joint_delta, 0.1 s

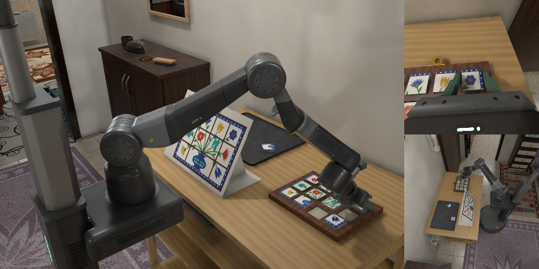R joints 36 72 58 68 26 86, 688 -397 40, 71 0 -70, 0 -100 0, 54. Torso joints 516. Base. Camera -317 -1002 854, 49 75 -45, 82 -57 -6

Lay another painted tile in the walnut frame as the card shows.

R500495503497501504510
